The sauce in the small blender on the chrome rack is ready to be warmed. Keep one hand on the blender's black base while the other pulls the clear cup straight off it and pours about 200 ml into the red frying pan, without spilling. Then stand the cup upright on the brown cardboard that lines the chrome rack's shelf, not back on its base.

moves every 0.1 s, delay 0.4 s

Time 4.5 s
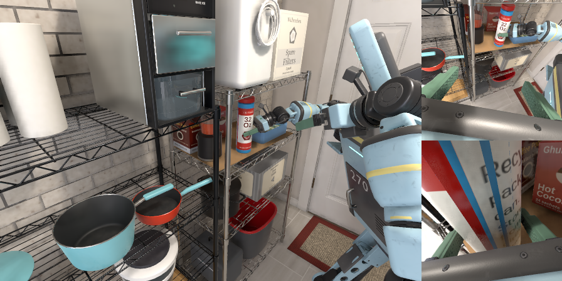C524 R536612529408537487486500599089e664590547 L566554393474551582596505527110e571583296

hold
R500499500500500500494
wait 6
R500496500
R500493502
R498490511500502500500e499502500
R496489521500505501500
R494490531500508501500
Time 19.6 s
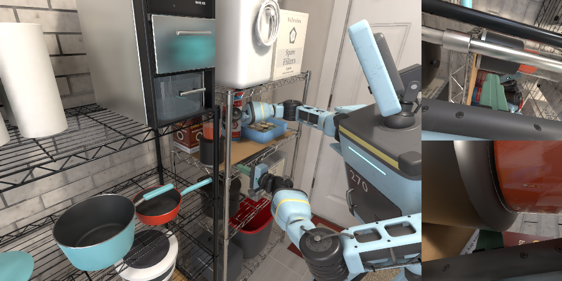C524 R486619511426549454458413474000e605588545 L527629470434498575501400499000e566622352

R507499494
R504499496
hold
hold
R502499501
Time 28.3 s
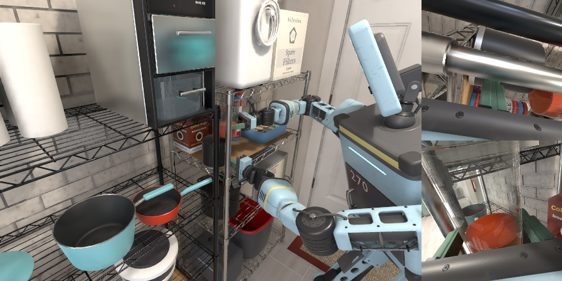C524 R514587490407502462462500593087e629584551 L514629484437498578501400499000e569619368

R516498449499481500500
R514498451498483501500
R511497457498486501500
R509497461499487501500
R507497471499490501500
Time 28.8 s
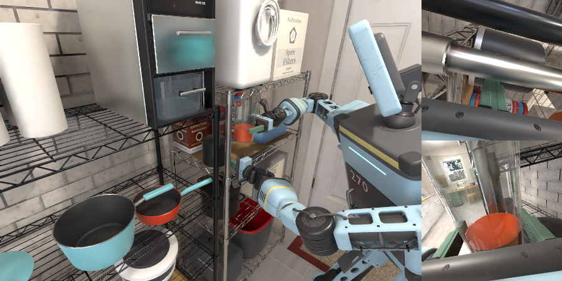C524 R530587473421502438438500579087e638580551 L514629484437498578501400499000e569619368

R503498484
R502498492499498500500e493501500
R501498494499498500500e494499500
R501498493e494499500
R501500493500499500500e494499500
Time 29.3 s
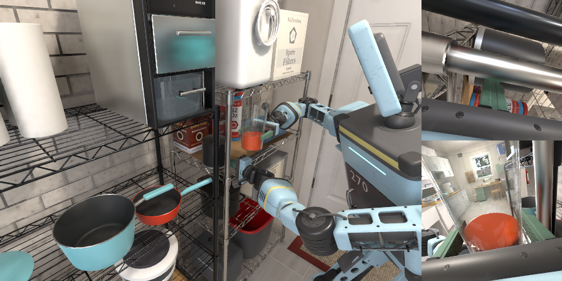C524 R536586453438500422422500562087e626587551 L514629484437498578501400499000e569619368

R501499494500499500500e494497500
R500500495500499500500e494497500
R500499495e494495500
R500499494500499500500e494487499 Le499500500
R501499494e494488499
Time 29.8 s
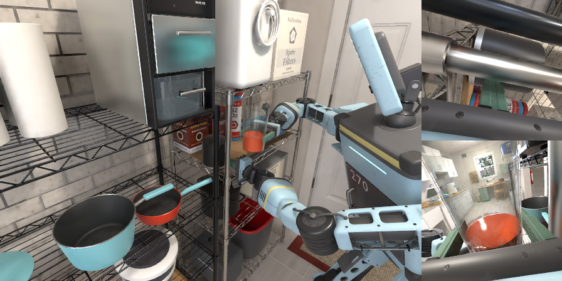C524 R536585449440499420420501560087e623587550 L514629484437498578501400499000e569619368

R501498494500498500500e494490498
R501497493
R501499494499499500500
R501499494
R501499494500499500500
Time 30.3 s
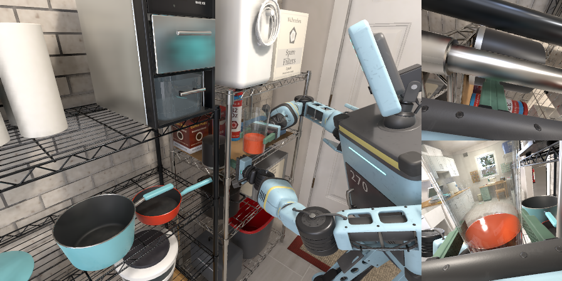C524 R536586446441500419419500559087e620584550 L515629485437498578501400499000e569619368

R496499488500500499500
R489502480499502498500
R484505474500504497500e463471483
R474508474500508495500e456467475 L499499500
R464511477499512492500e451464465
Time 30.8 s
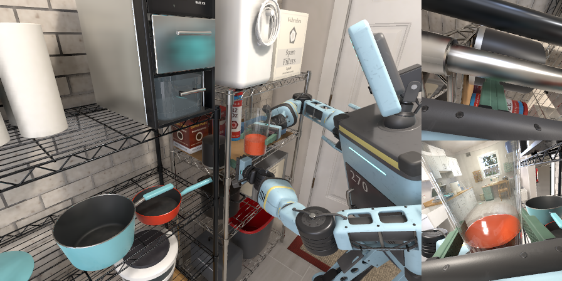C524 R536586442442500418418501558087e617580549 L515629485437498578501400499000e569619368

R457513480499514491500e452463458
R498500503499501500500
R496500503 L499503501
hold
R497499502499501500500
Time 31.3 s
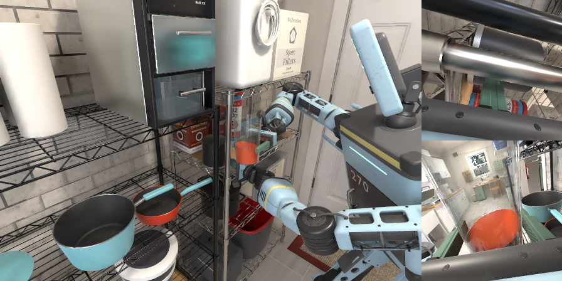C524 R528588431435503424424506565087e598566539 L515628484437498578501400498000e569619368

hold
hold
hold
hold
hold
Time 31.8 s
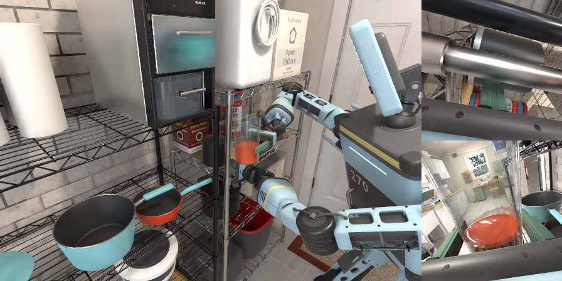C524 R527588432434503425425507566087e598566539 L515628484437498578501400499000e569619368

hold
hold
hold
hold
hold
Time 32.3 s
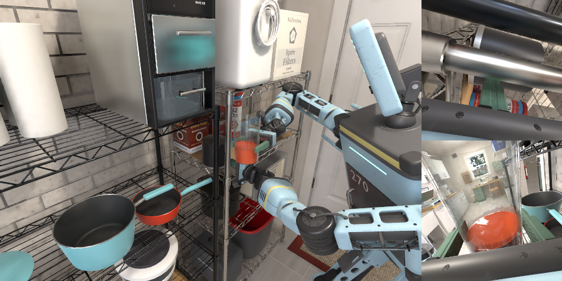C524 R527588432434503425425507566087e598566539 L515628485437498578501400499000e569619368

hold
hold
hold
hold
hold
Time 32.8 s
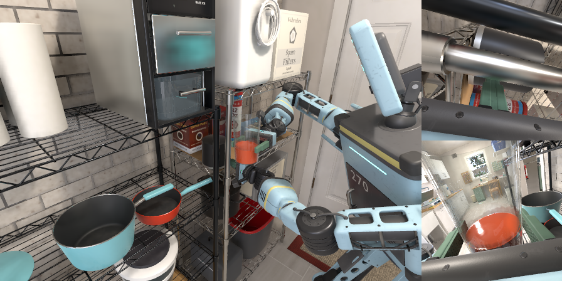C524 R527588432434503425425507566087e598566539 L515628485437498578501400499000e569619368

Re501508503 L499501500
Re501516505
R499501502500500500500e501520506
R499500502 L499501502
hold
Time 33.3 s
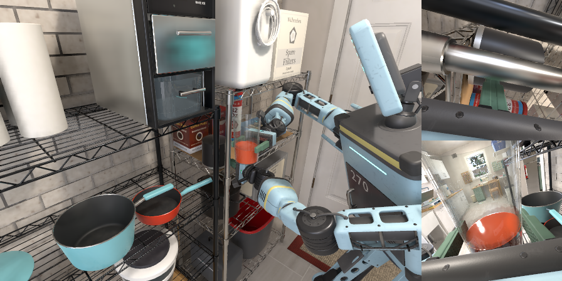C524 R527588432434503425425507566087e598566539 L515628484437498578501400499000e569619368

hold
hold
hold
R503496507499499500500
R506494512499498500500
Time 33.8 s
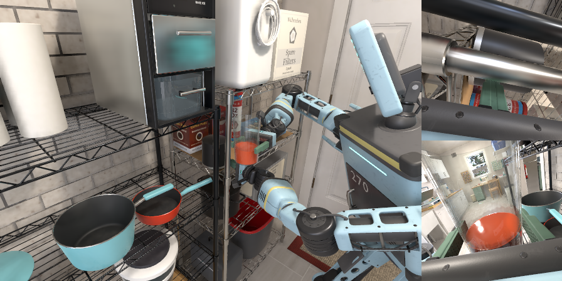C524 R527589431434503425425507566087e598569540 L514629484437498578501400498000e569619368

R507494514500498500500
R507495510500498501500
R504496505
R501498502 L500500500
hold
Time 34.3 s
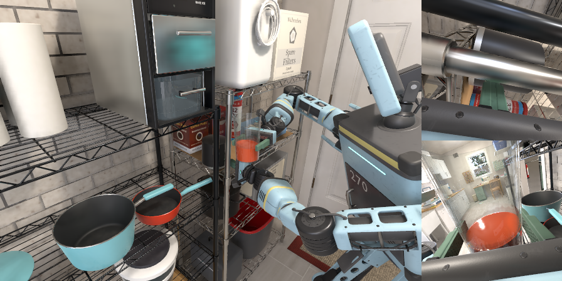C524 R528588434436503424424508564087e601570542 L514629484437498578501400499000e569619368

hold
hold
hold
hold
R500500500e500509503
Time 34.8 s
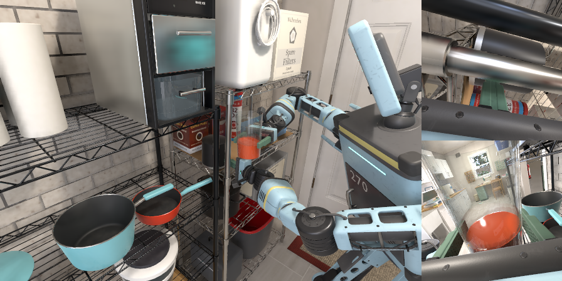C524 R529587437437503422423507563087e606572544 L514629485437498578501400499000e569619368

Re500514503
Re500512502
R500500501501500500500e501512502 Le499501499
Re502512502
Re500511500
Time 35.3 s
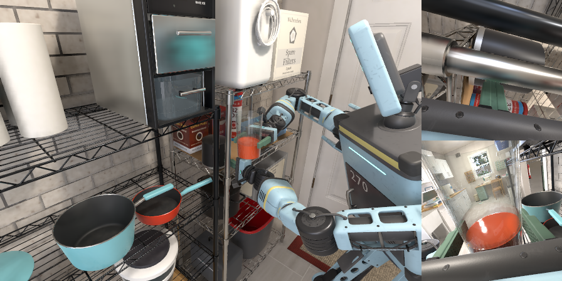C524 R529587437437503422423507563087e606574544 L514629484437498578501400499000e569619368

Re501511502
R500501501500500499500e501511501
Re501510501
R500499500
hold
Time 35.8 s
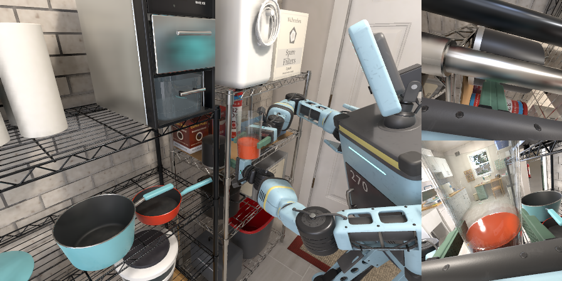C524 R529587437437503422423507563087e606580545 L514629485437498578501400499000e569619368

Re500503500
hold
hold
hold
hold
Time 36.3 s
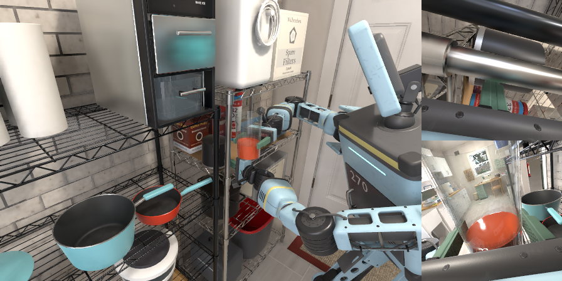C524 R529587437437503422423508563087e606584545 L514629485437498578501400499000e569619368

hold
hold
L500500501
hold
hold
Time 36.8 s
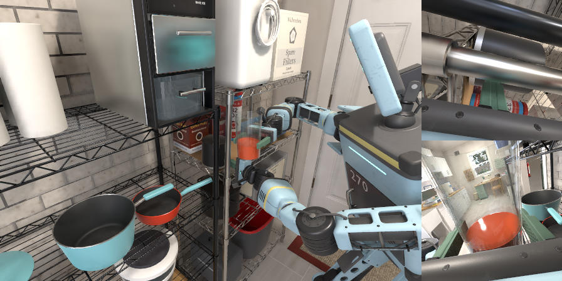C524 R529587437437503422423508563087e606585545 L514629484437498578501400499000e569619368

R496503496500502499500
R490507491500505497500 L499500501
R482513484499509495500
R475518479499512493500
R470521476500513492500
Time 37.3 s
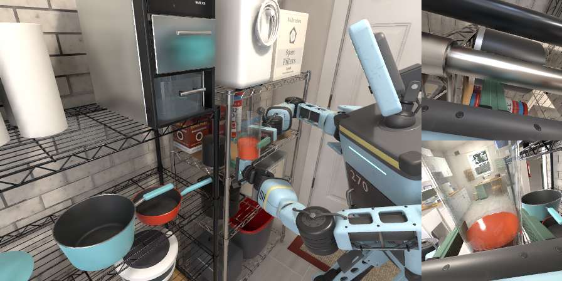C524 R529587437437503422423508563087e606585545 L514629485437498578501400499000e569619369

R468522476502514492500 L500500500
R467523477503514492500
R466523478504514492500 L499500501
R466523480505514491500
R465524482505513491500
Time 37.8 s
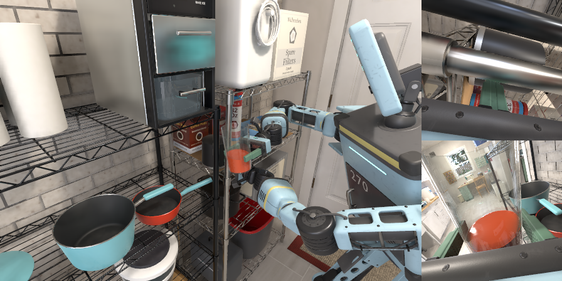C524 R519594427425509434436515575087e589587536 L514629485437498578501400499000e569619369

R464524483507511491500
R463524484508510490500 L500500500
R463522486509509489500e478488457
R463522487510508489500 L499500501
R464521488511507489500
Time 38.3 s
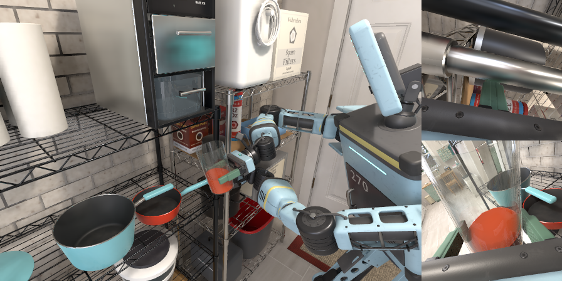C524 R498608414413528458462517591087e568587515 L514629485437498578501400499000e569619369

R466520489512507489500
R467520490512507489500
R470518491512507489500 L500499500
R474514493512507491500
R480510495511506493500 L500500501
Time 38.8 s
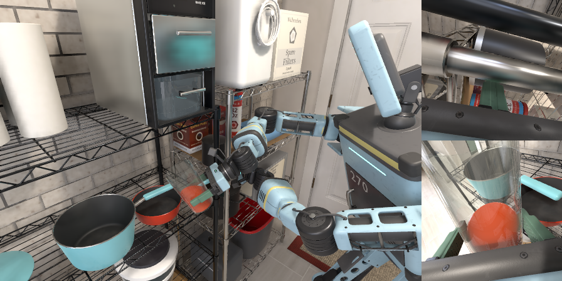C524 R478621406416551480479505598087e557583491 L514629485437498578501400499000e569620369

R487506497509505495500
R493503499506504497500 L500500501
R497501500
hold
R499498501500500500500
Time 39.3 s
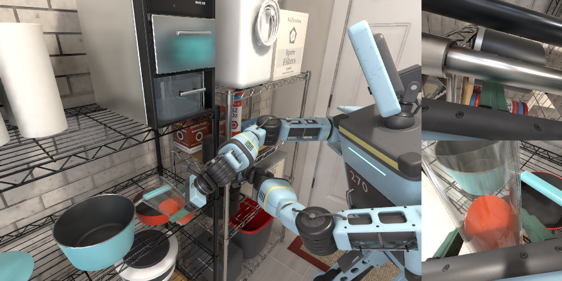C524 R464629402425566503491486599087e554584463 L514629485437498578501400499000e569619369

L499500501
R500499500
R501499501
R504496505502501501500 L500500501
R509490511505502501500
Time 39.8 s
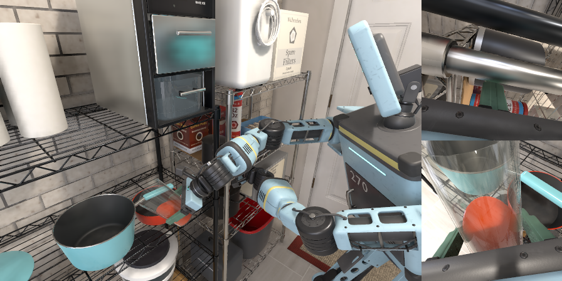C524 R462630402426567508494482598087e554585456 L514629485437498578501400499000e569620369

R516484519509504501500
R521480526513506502500e501479517
R522479532515507502500e501477515
R521480535516507502500e501479513
R518483537517508501500
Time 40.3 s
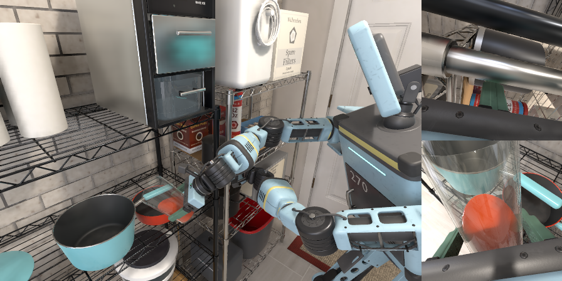C524 R465628405426566513496477597087e554583458 L514629485437498578501400499000e569620369

R514486538517508500500
R508492539517509500500
R502497541516509500500
R495503542516509499500
R490507542515509499500
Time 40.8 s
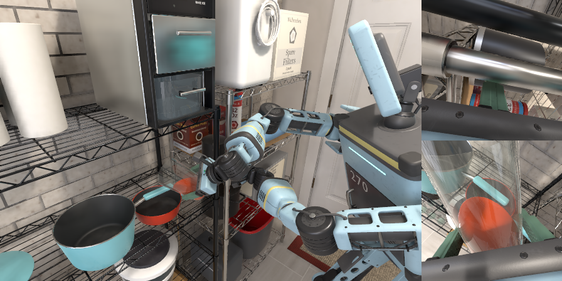C524 R476618423427556540510451586087e555573466 L514629485437498578501400499000e569619369

R487512539515508498500
R484513538514508498500
R484514535513507497500
R484512530513506496500
R488508522511504494500
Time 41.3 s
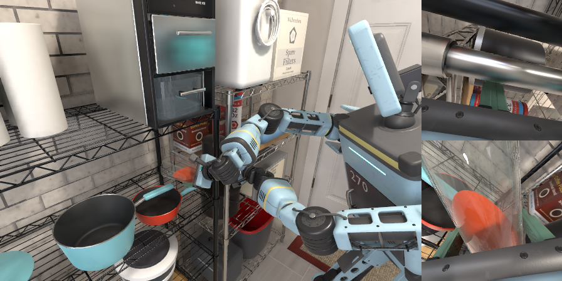C524 R473620445436541566522428566087e554574468 L514629485437498578501400499000e569620369

R493504513508502493500
R497500506506500493500
R499498502504500493500
R500497501503500494500
R501497501502500495500
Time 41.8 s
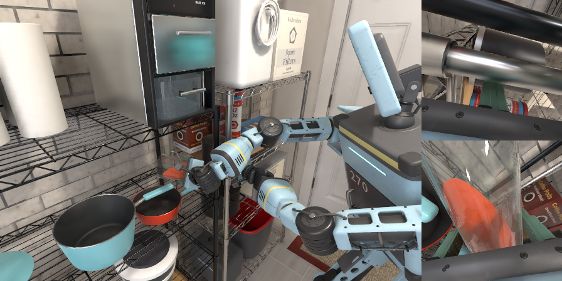C524 R466626460447529580523414546087e554586461 L514629485437498578501400499000e569620369

R501498501502500496500
R500497502502500497500
R500498501502500497500
R500498502502500497500
R501498501501500498500
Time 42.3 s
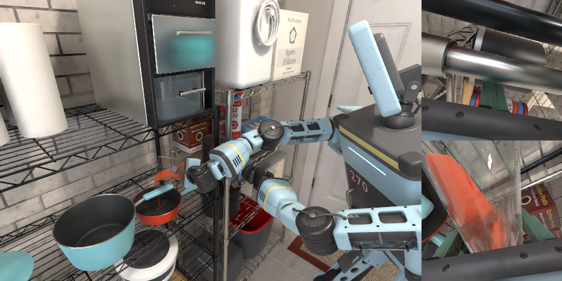C524 R465625462450528582512409539087e554588458 L514629485437498578501400499000e569619369

R501498502501500498500 L499500501
R500497502502500497500
R500498502502500497500
R500499501501500497500 L500500500
R501498502501500497500
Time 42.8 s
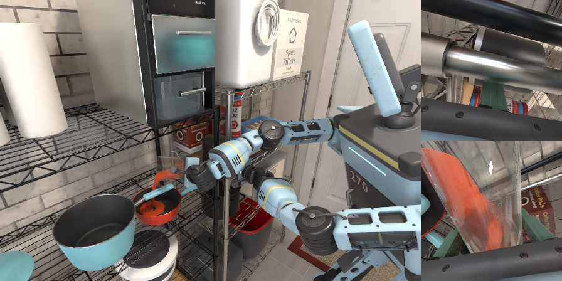C524 R465624463452528583507407535087e554588458 L514629485437498578501400499000e569620369

R501498501502500497500 L499500501
R501498501502500497500
R500499501502500497500
R500498502501500497500 L500500500
R500498501501500497500
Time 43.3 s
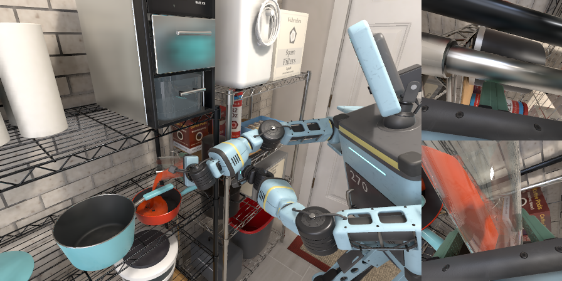C524 R465623464454528584501405532087e554587457 L514629485437498578501400499000e569620369

R500497501501500498500 L499499501
R500499500501500498500
R500500501501500499500 L500499501
R500500500
hold
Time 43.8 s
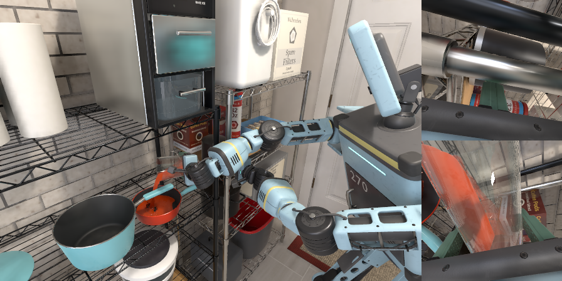C524 R465623465456528585496405530087e554588457 L514629485437498578501400499000e569620369

hold
hold
R500500500499500501500
R500501499499500503500
R500502497497500506500
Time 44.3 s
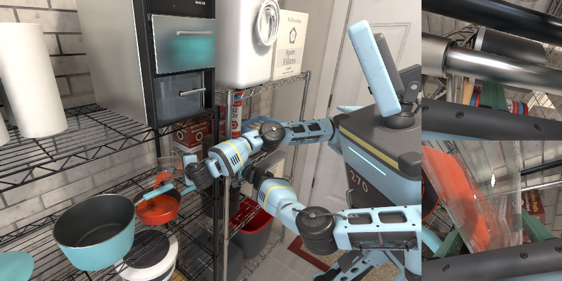C524 R466622465456528585494404528087e554588456 L514629485437499578501400499000e569619369

R499504495495500510500e500496502
R498505495493500514500
R499506494492500515500
R502504492491499515500
R505500488490498514500
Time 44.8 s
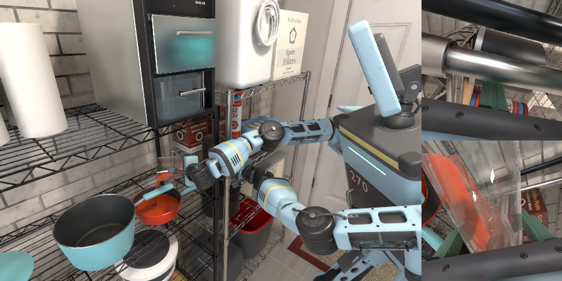C524 R465623464454528584500405532087e554588457 L514629485437499578501400499000e569619369

R510493480488497510500
R514488473487496507500
R517485467487494504500
R517485463487492503500e503476510
R515486461486492502500
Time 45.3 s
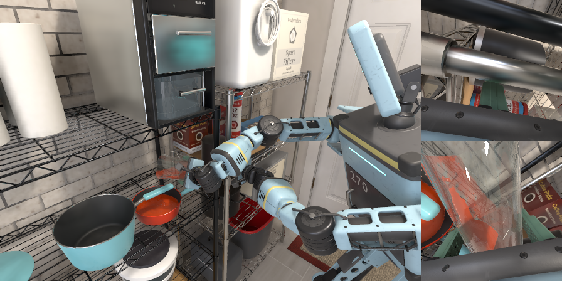C524 R467625459445530578523416548087e554584461 L514629485437499578501400499000e569619369

R512490459485492501500
R507495460484492500500
R501499461484491500500 L499500501
R494505461484491500500
R489511462484492500500
